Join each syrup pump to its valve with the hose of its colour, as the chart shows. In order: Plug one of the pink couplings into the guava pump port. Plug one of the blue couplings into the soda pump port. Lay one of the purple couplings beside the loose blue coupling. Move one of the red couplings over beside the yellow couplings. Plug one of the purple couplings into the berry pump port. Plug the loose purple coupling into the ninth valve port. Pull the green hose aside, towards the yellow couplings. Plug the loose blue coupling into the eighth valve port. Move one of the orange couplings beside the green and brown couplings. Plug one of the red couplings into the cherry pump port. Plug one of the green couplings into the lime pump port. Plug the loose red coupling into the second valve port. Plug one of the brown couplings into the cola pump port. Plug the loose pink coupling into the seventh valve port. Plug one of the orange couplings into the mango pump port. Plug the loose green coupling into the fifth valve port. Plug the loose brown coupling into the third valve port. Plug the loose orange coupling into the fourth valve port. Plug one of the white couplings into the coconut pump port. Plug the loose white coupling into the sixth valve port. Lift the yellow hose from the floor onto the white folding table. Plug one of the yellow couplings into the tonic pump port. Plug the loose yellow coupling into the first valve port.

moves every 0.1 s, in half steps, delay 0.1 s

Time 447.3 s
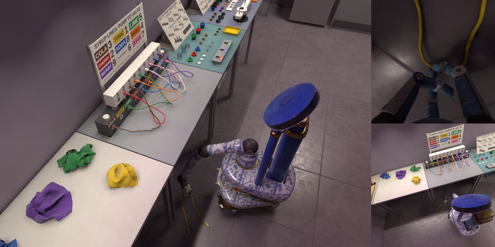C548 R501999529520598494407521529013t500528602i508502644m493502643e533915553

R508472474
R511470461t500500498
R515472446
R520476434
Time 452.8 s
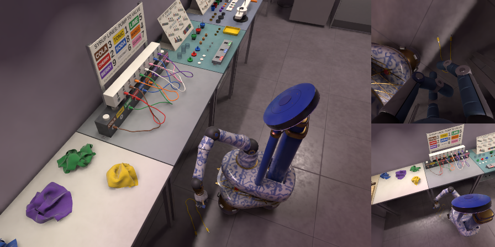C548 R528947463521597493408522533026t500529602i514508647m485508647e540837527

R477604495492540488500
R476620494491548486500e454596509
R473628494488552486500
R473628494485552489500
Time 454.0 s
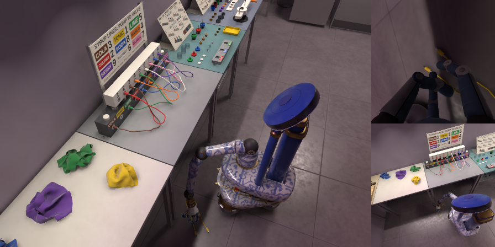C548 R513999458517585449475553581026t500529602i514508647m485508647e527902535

R497562500e521562492
R500552500e519550491
R500534500e514534494
R500522500
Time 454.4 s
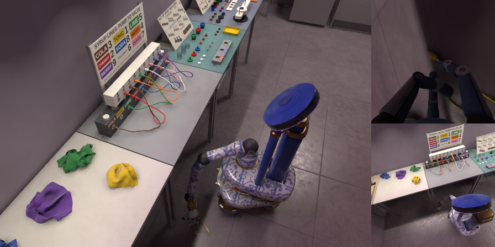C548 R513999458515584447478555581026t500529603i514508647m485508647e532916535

R500510500
hold
hold
R500504497500502500500
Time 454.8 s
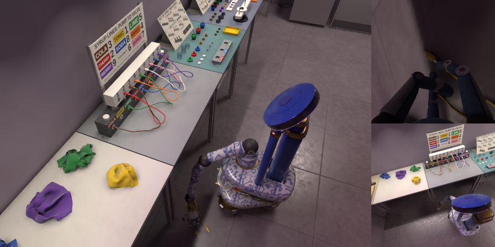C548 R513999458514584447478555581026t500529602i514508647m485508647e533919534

R501508493500504500500
R504516487501504501500
R505522486501506501500
R504524484500506500500
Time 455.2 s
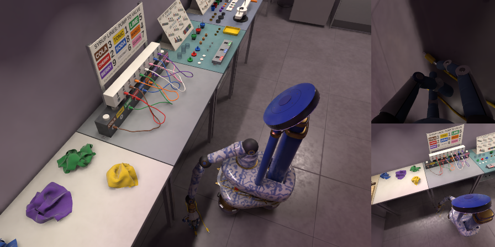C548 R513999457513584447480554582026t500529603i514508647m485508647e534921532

R502522486500504500500
R503522491
R501518496500502500500
R500512497
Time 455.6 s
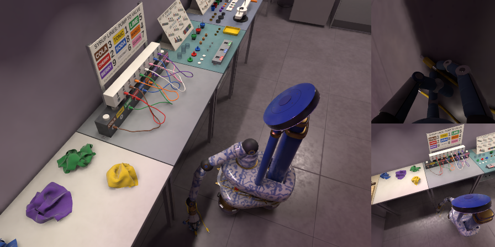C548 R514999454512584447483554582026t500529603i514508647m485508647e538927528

R501508499
Ri501501500
Ri502502501m500502501
R501504499i503503502m499504501
Ri504505502m499505502
Ri505506503m499507502
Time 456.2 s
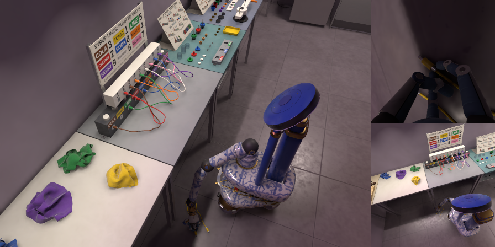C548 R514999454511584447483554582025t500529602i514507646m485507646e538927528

Ri492498500m509499500
Ri487494496m514495496
Rm513496495
Ri493498498m507499498
Ri493501498m506502498
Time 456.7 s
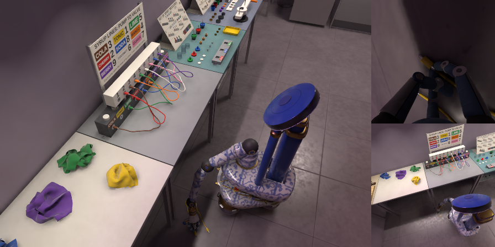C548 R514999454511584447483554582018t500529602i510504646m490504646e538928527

hold
Rt500499498m506502498
hold
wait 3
R503496497
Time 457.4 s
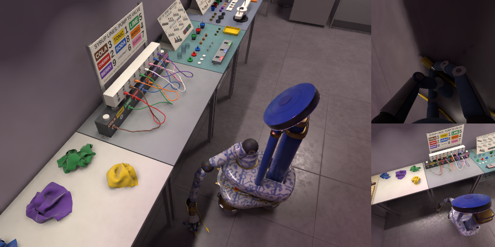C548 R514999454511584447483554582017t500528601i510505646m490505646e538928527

R504488493497500500500
R507478487493500499500
R508468483491498497500t500501502i492498497m508499497
R513456477489498498500i491497497m510498497
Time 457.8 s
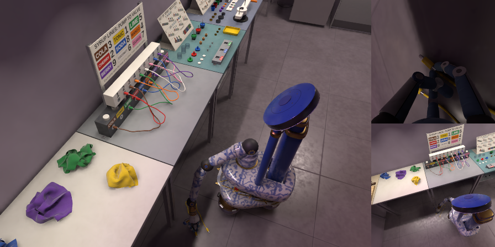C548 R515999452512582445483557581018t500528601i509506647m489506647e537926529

R515446473486498498500t500500499i490496496m511497496
R519436471481500496500
R520428470479500494500m512497495
R523420469474500492500
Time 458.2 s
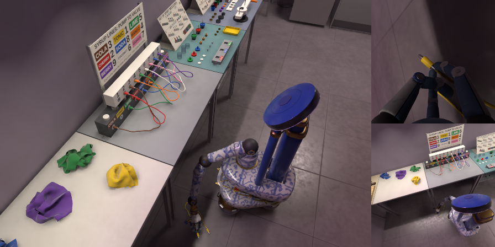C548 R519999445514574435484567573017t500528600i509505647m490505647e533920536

R524414471471502493500
R527410471469502493500e508508565
R529408472469502493500e514514565
R527406474469504493500
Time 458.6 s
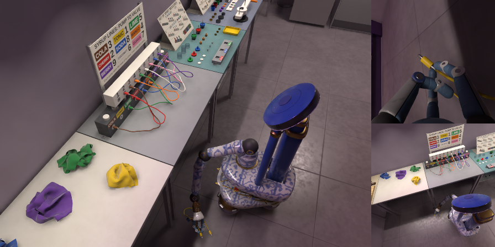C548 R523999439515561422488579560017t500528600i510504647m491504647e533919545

R529402475469504493500
R530398476467504494500
R529396478467504494500
R528394479467504494500
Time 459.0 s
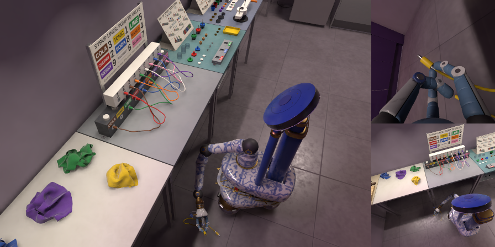C548 R530989434515543411492590542017t500528600i510504647m491504647e536920557

R528394479470506494500
R528392479470506494500
R525392479472506495500
R519392480472506495500
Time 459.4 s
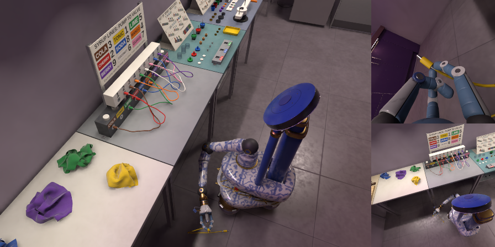C548 R535966429512523403497597523017t500528600i510504647m491504647e540924565

R518390478473506497500e513514509
R513390480474508498500e504506504
R512394481477508498500e501502499
R508418486483506498500e500504497
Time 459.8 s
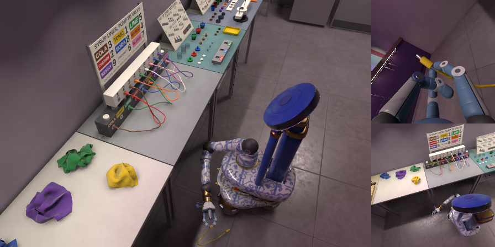C548 R538943425507506400499600505017t500528600i510504647m491504647e542925567

R507444490487504499500e501504496
R503456491490504499500e501506496
R503456491490504499500e500502494
R504458493492502500500e498502493
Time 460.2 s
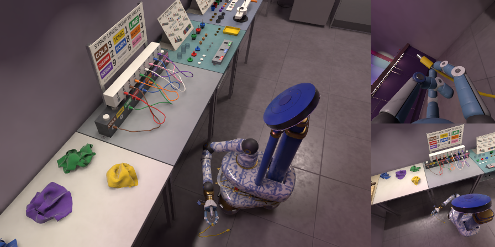C548 R539930423504497400500600497017t500528600i510504647m491504647e542925567

R503472497494502500500e498500496
R501488499
hold
hold
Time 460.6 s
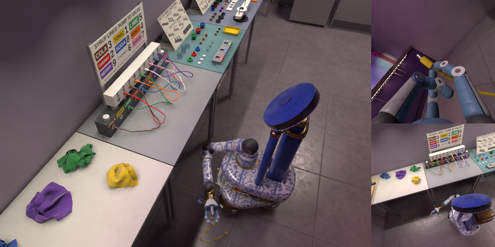C548 R539925422502494400500600494017t500528600i510504647m491504647e542926566

hold
R500478497496502499500e477464495
R500458494494502500500e457428490
R501450493494504500500e453412486
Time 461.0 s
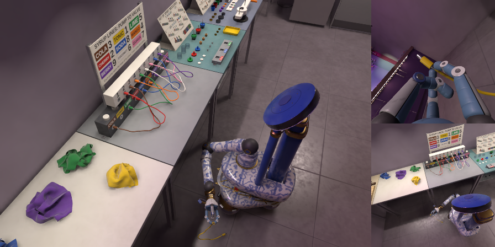C548 R539922421502492400500600492017t500528600i510504647m491504647e541924566

R501450493494504500500e460416482
R501440490493506499500e464414480
R500412489490508499500e468406476
R497388486489510500500e472396474
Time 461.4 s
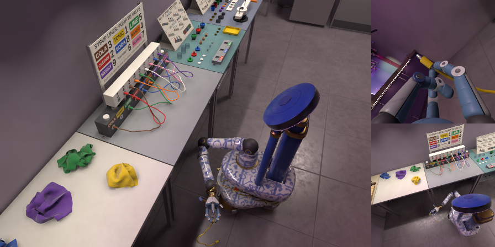C548 R539910420498488401500599488017t500528600i510504647m491504647e532906562

R498378485490510502500e479394475
R498376485492510500500
R497376486492510500500e496400477
R495374487490510502500e505400477
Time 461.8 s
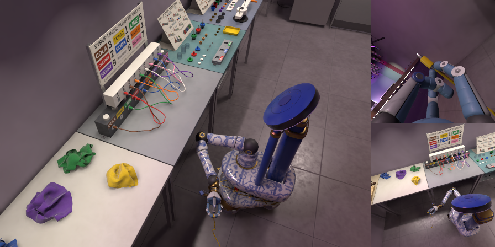C548 R538884416492481402498598481017t500528600i510504647m491504647e527883557

R495372490492510500500e512398484
R497370492494510500500e522390491
R498368496497510500500e545360493
R499366499497508500500e573332497
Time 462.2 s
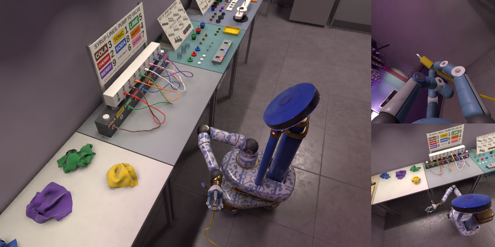C548 R537857414485477404497597477017t500528600i510504647m491504647e530861554

R497362500499508501500e602328499
R497362500500508500500e619344499
R499362501500508500500e629366497
R499360501500508500500e633388492
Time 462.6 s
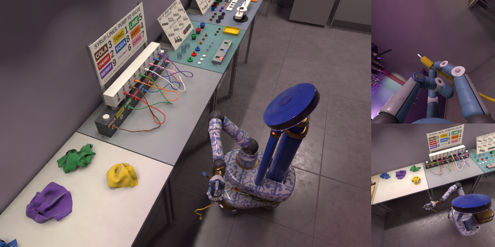C548 R537827414480476405495597477017t500528600i510504647m491504647e549827553

R497360500500508500500e626414488
R497360500497508500500e614436483
R496362502497508500500e595452480
R497364500500508500500e576466477
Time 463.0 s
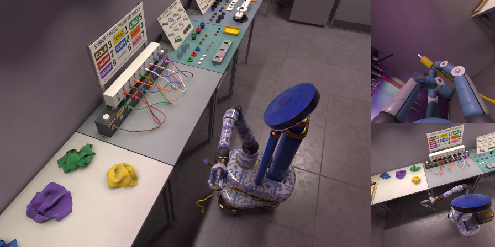C548 R536794415475476406494597477017t500528600i510504647m491504647e579806550

R497368500500508500500e545480479
R499376501497508500500
R497394503497506500500
R499416501
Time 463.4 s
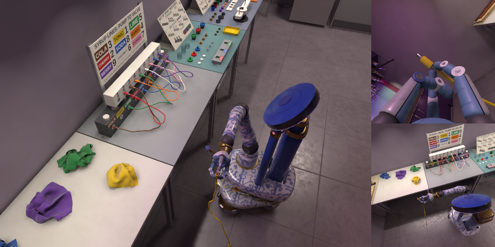C548 R536769415471476407493597478017t500528600i510504647m491504647e583804546

R496442502
R499466501497502500500
R500484500
R500494500500502500500
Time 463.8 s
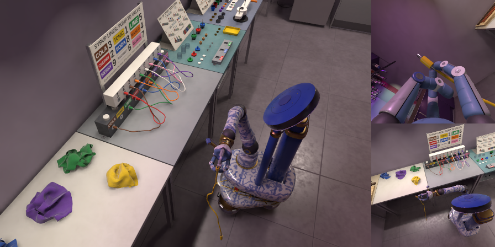C548 R536760415470476408492597477017t500528600i510504647m491504647e581804544

hold
hold
hold
hold
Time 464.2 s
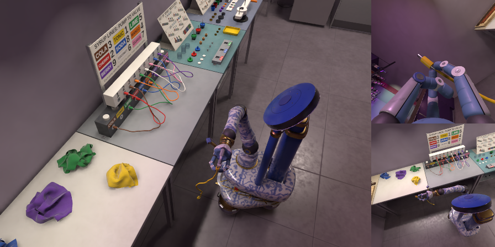C548 R535760415469476408492597477017t500528600i510504647m491504647e581804544

hold
hold
hold
hold
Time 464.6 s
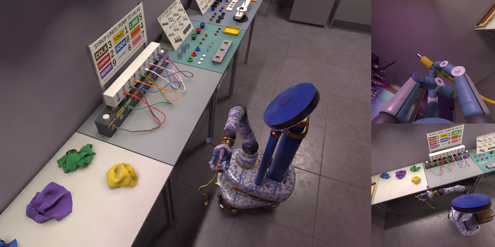C548 R535760415469476408492597477017t500528600i510504647m491504647e581804544

hold
hold
hold
hold
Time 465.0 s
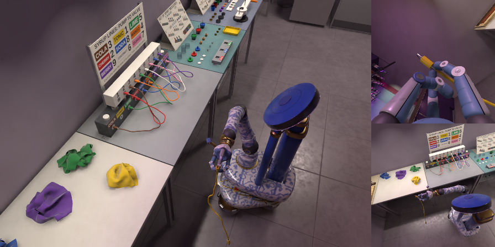C548 R535760415469476408492597477017t500528600i510504647m491504647e581804544

hold
hold
R500494500
R500486500e500488500
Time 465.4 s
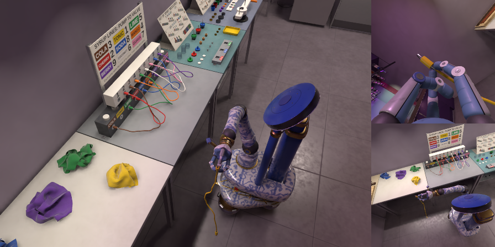C548 R535760415469476408492597477017t500528600i510504647m491504647e581804544

R501478501e501476501
R501472501e501468501
R500468500e500466500
R500462500e500460500
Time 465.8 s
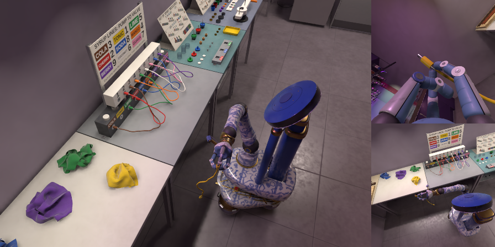C548 R536755415469476408492597477017t500528600i510504647m491504647e581800544

R500456500e500458500
R500450500e497458497
R500446500e496460496
R500452500e497460497
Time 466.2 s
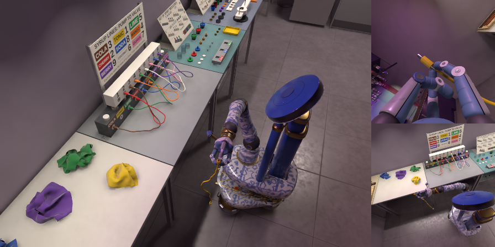C548 R536744415469476408493597477017t500528600i510504647m491504647e581790544

R500456500e499458499
R500458500e500458500
R500456500e500458500
R500456500e500458500
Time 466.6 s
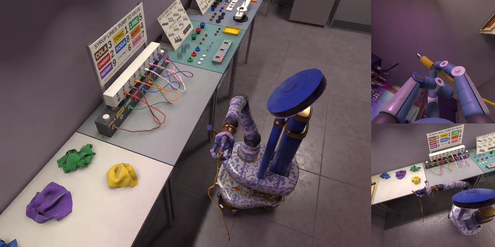C548 R536736415469476408492597477017t500528600i510504647m491504647e580783544

R500458500e501456501
R501458501e501456501
R501456501e500458500
R500456500e500458500
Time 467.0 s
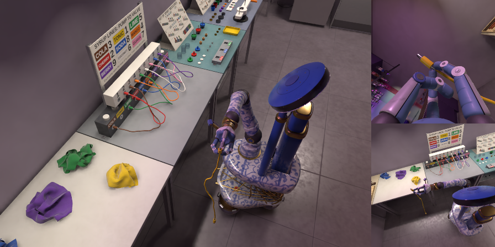C548 R536726415469476408492597477017t500528600i510504647m491504647e580772544

R500460500e500456500
R500456500e500456500
R500456500e500456500
R500454500e500456500
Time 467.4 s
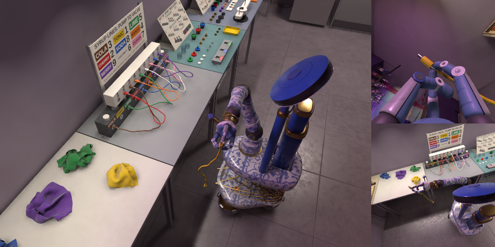C548 R536717415469476408492597477017t500528600i510504647m491504647e580763544

R500456500e501456501
R500454500e500456500
R500456500e500456500
R501456501e501456501
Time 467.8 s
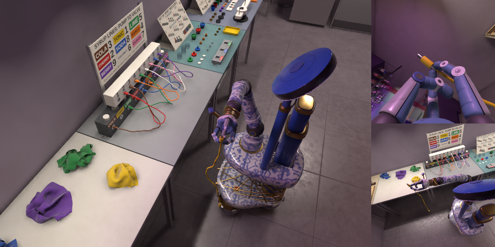C548 R536709415470476408493597477017t500528600i510504647m491504647e580756544

R501458501e501456501
R500456500e500456500
R499454501e499456499
R499456501e500456500
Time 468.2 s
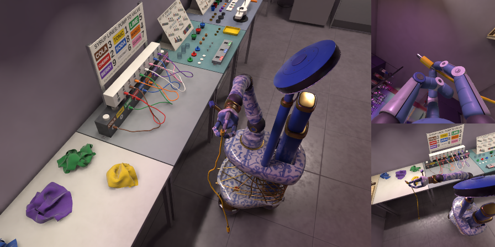C548 R536700415469476408492597477017t500528600i510504647m491504647e580746544

R500454500e500456500
R500454500e500456500
R500454500e500456500
R501456501e500456500
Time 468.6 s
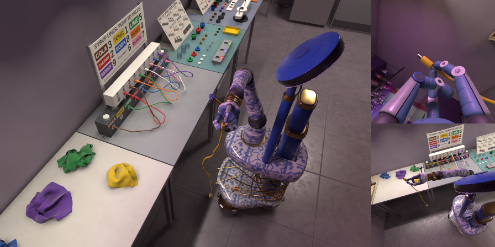C548 R535690415469476408493597477017t500528600i510504647m491504647e580737544

R500456500e500458500
R500458500e500458500
R500458500e501456501
R500458500e501456501
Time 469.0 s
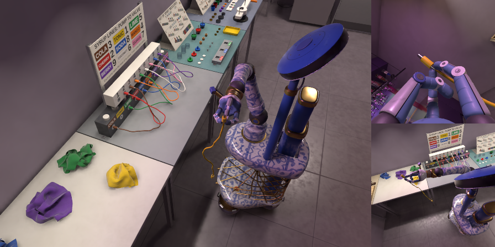C548 R535681415470476408493597477017t500528600i510504647m491504647e580728544

R500454500e500456500
R500454500e500456500
R501456501e501456501
R501456501e501456501
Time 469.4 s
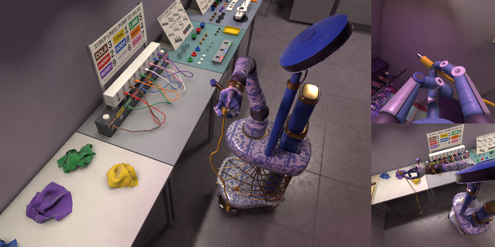C548 R535672415469476408492597477017t500528600i510504647m491504647e580719544

R500458500e501456501
R500462500e503456503
R500468500e506456503
R500474500e504466501
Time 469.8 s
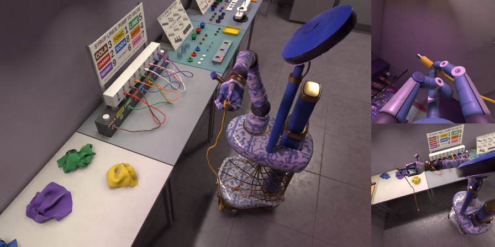C548 R536664415470476408492597477017t500528600i510504647m491504647e581710544

R500482500e501478501
R500488500e500490500
hold
hold
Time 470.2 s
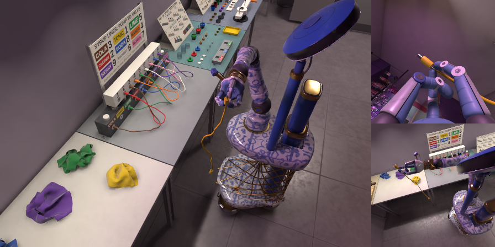C548 R536660415469476408492597477017t500528600i510504647m491504647e581704544

hold
hold
hold
hold
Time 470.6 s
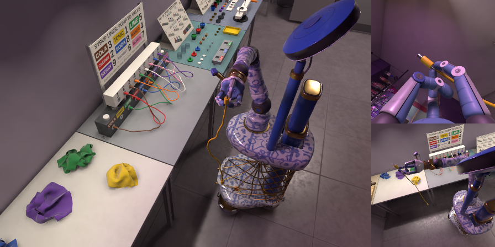C548 R536660415469476408492597477017t500528600i510504647m491504647e581704544

hold
hold
hold
hold
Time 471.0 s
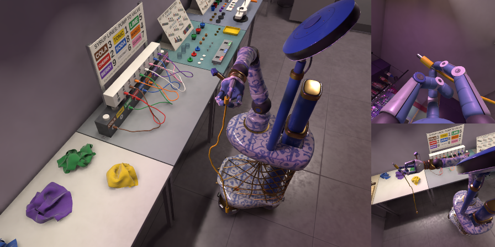C548 R536660415469476408492597477017t500528600i510504647m491504647e581704544

hold
hold
hold
hold
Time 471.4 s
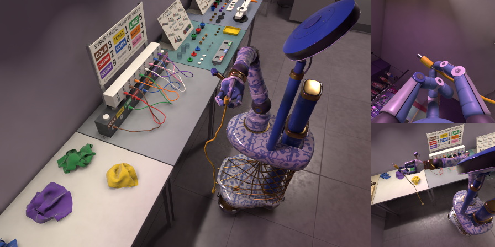C548 R536660415469476408492597477017t500528600i510504647m491504647e581704544

hold
hold
hold
hold
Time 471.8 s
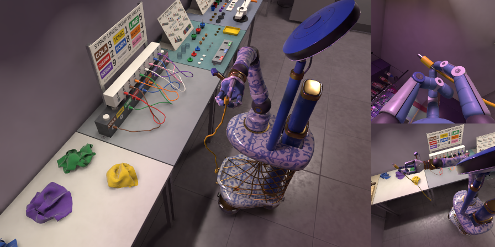C548 R536660415469476408492597477017t500528600i510504647m491504647e581704544

hold
hold
hold
hold
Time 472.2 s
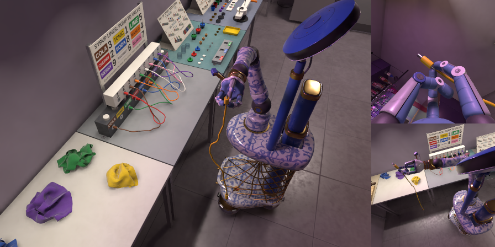C548 R536660415469476408492597477017t500528600i510504647m491504647e581704544

hold
hold
hold
hold
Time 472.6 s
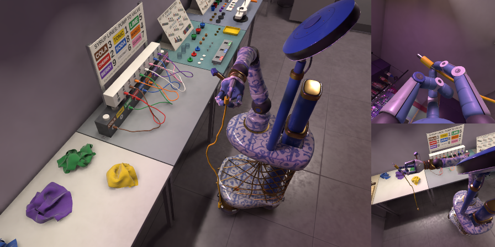C548 R536660415469476408492597477017t500528600i510504647m491504647e581704544

hold
hold
hold
hold
